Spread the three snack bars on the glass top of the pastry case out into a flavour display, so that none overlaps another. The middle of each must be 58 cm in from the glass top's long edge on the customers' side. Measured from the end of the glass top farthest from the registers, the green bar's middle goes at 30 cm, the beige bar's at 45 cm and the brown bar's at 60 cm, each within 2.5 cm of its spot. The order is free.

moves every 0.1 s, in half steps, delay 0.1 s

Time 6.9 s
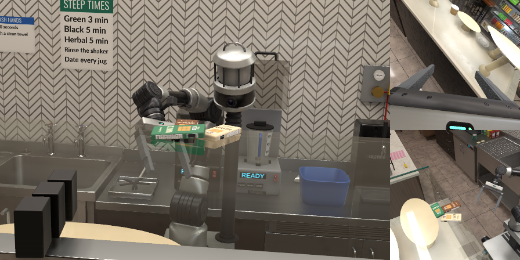C513 R488616601530567432423474441128e515592720

hold
R500496500
R500488500e500488500
R500474500e500474500
R500460500e500458500
R500446500e500448500
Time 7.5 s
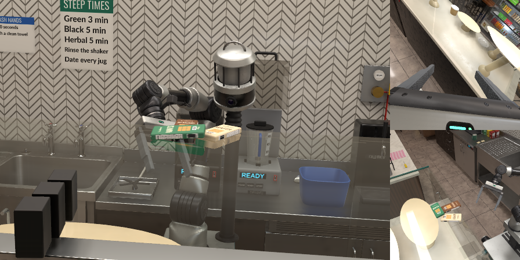C513 R488614601530567432423474441128e515590720

R500434500e499442498
R500430500e499440498
R500434500e499440498
R500440500e500442500
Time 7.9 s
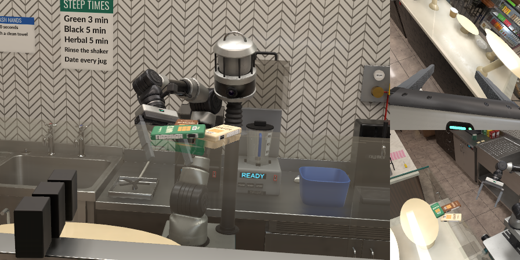C513 R488605601530567432423474441128e515582719

R500442500e500442500
R500442500e500442500
R500444500e500442500
R500444500e500442500
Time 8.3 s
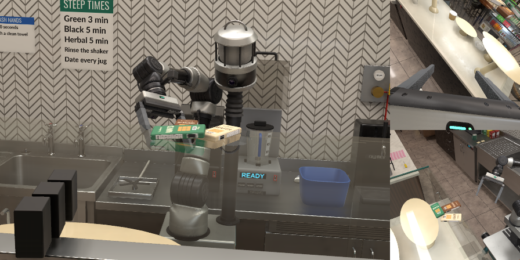C513 R488595601530567432423474441128e515573719

R500444500e500442500
R500440500e500442500
R500442500e500442500
R500442500e500442500
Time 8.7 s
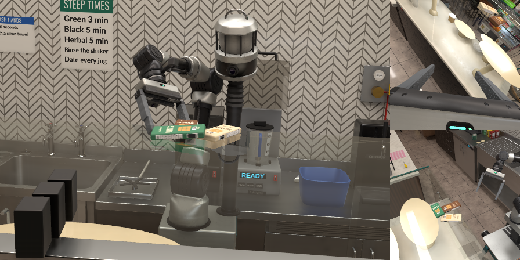C513 R488586601530567432423474441128e515564719

R500444500e500442500
R500442500e500442500
R500446500e500442500
R500454500e501444504
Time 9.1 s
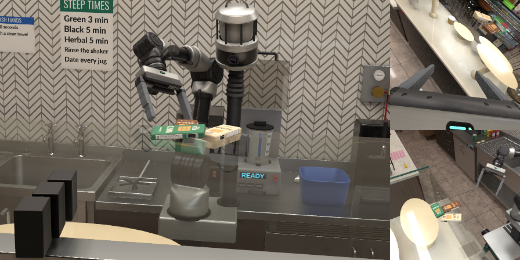C513 R488577601530567432423474441128e515555719

R500468500e501458504
hold
R500494500
hold
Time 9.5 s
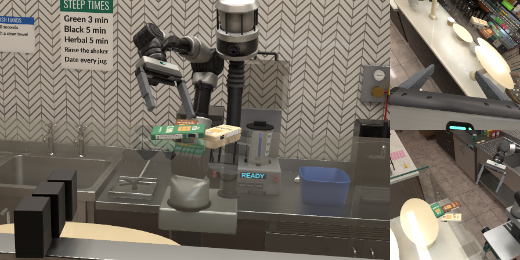C513 R488571601530566432423474441128e515547720

hold
R501494491495504497500
R502488480488510495500
R502480466480518492500
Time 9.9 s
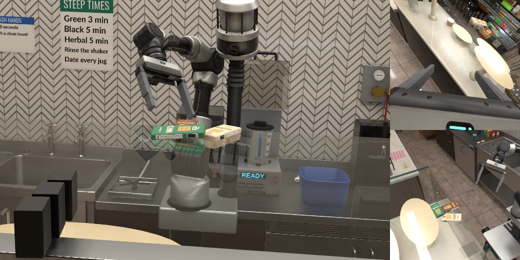C513 R488571601530566431423474442128e515547720

R502472453473524488500
R501468445468528485500
R501466439464530486500
R503464436464532486500
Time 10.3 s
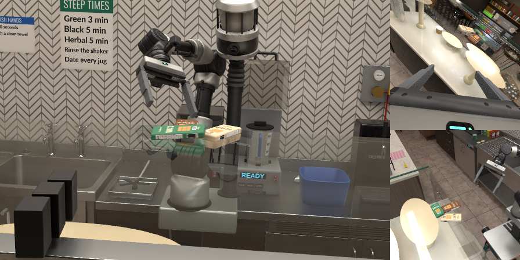C513 R489567593524553419415472456128e517549723

R504464434463532484500
R503464432463534484500
R501466430463534484500
R502464428464534486500
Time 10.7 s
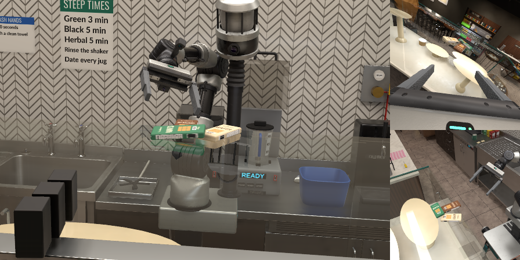C513 R489562584514537408407472474128e520551726

R504464427464534486500
R503466425466534486500
R502470428469534487500
R503476430473532488500e386474471
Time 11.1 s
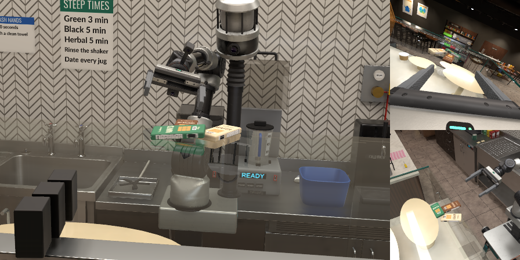C513 R490556571497516401403478499128e518550726

R504478434478530490500e380470454
R505474425480530490500e410464424
R511466408479534488500
R511466389482538485500
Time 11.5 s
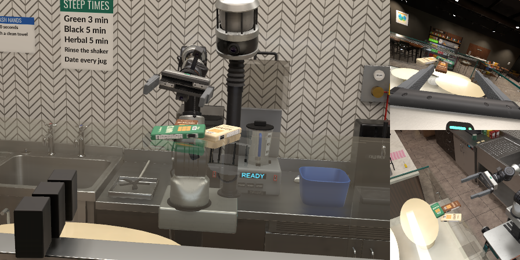C513 R490553561483506402403484516128e502546719

R513468376491538484500
R509476377503534482500
R508486386516526484500
R507496403524516484500
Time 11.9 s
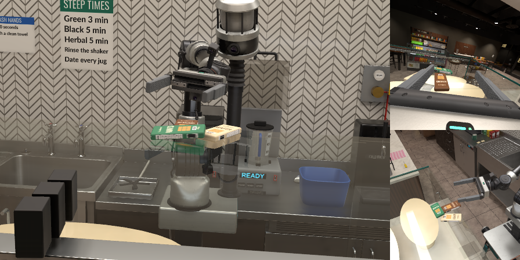C513 R491547541462504408408494538128e502540696

R506502420531508486500
R508506434534502487500
R507508443534496487500
R507510449536492487500
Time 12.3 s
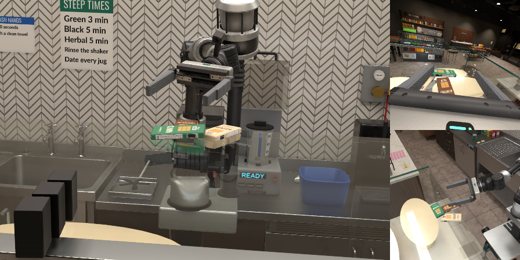C513 R492547528458522412409495542128e504539678

R504512455537488486500
R504512459539484485500
R507514462541480483500
R507514464540476481500
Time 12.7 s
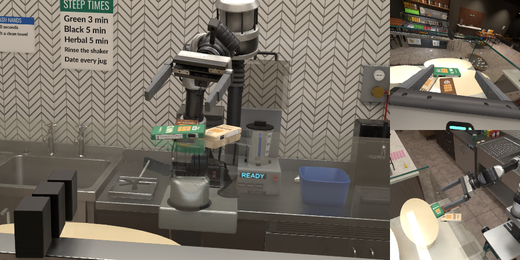C513 R492549521465543417407494536128e505540666

R508514466538472480500e472532400
R509512470533470477500e458538400
R507510475526468475500e445542406
R502504480517472474500e440538425
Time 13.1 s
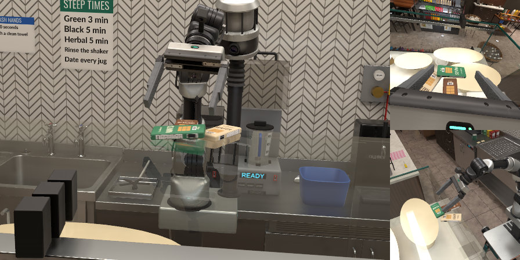C513 R494551516482562424402498522128e502545651

R500500485507478477500e446530450
R498496492503486482500e460518473
R499496496
hold
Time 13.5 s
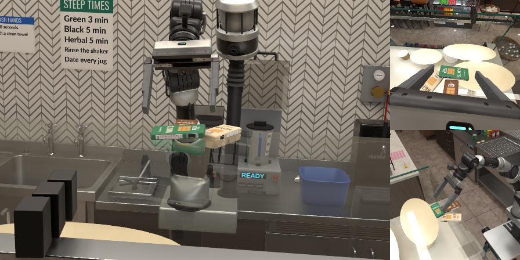C513 R494552514498567426401509510128e493550641

R501500497499498498500
hold
hold
R499502498
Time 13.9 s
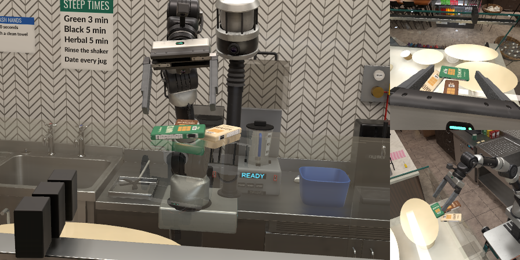C513 R494551513500567426401511509128e492551640

R498510488
R497522478
R497538472501498497500e480514483
R499548471e474510490
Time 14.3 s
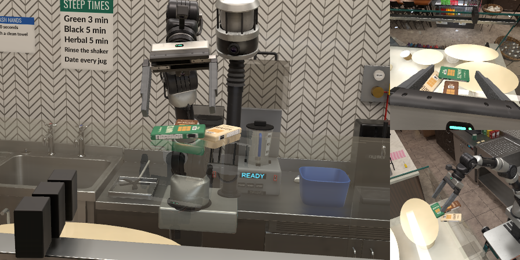C513 R494553511500567426401511509128e492551640

R500548479e473504500
R503540489e480498511
hold
hold
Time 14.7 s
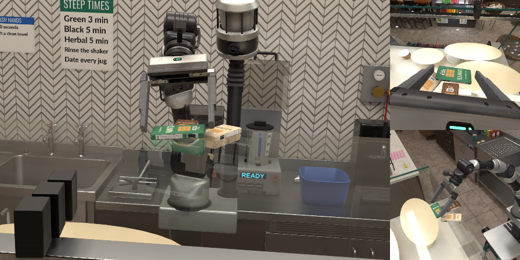C513 R494560508502567426401512508128e488552639

R500504500
R500502500500500500468
hold
hold
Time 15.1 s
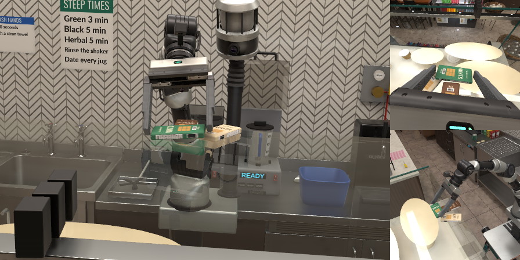C513 R494561508502567426401512508110e487552640

hold
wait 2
R490484501
R473468502e486514481
R440460502497500503500e466518479
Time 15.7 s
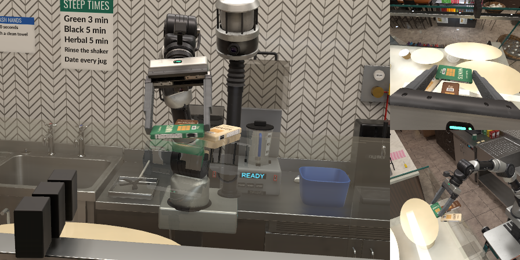C513 R493560508502567426401512508109e487552640

R404464503494500506500e446520488
R373478505492500507500e428518506
R358488508488500510500e416514521
R354498509488500510500
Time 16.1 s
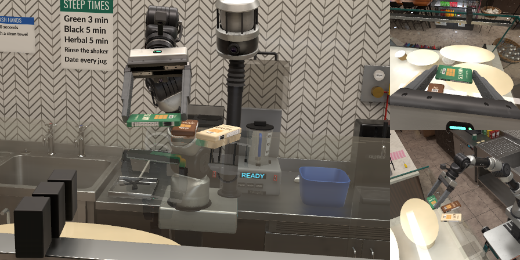C513 R479555509500565424401509508109e481555637

R353506507487502513500
R358512508489502512500e426514536
R368520507488502510500e431516533
R393526507492500507500e440516530
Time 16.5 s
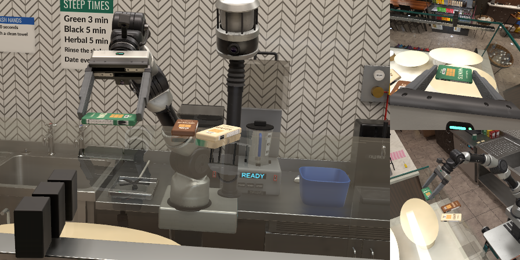C513 R456556510495560420400503508109e469557642

R424528505494500506500e457510524
R457520503e476504516
Re488502508
hold
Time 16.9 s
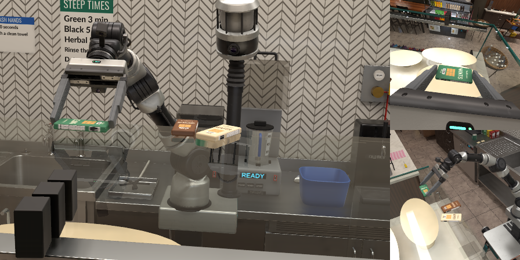C513 R444560511494557418400500508109e461559647

hold
hold
R500508500
R500516500
R500520500
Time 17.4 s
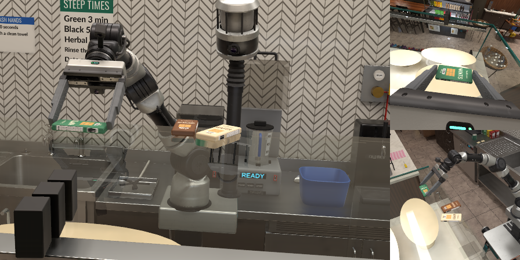C513 R444561511493557418400500508109e460559647

R500516500500500500519
hold
R500506500
hold
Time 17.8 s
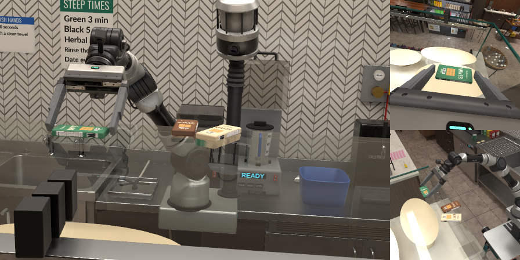C513 R444563511493557418400500508128e459559648

R500502500
hold
hold
R506482504
R514462512
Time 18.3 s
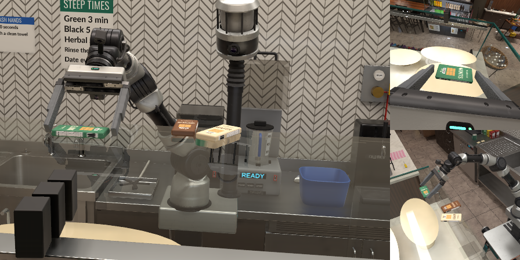C513 R444564511493557418400500508128e459559649

R540446521502504499500
R570442528504508499460
R600450529506514498460
R617466530506520498460
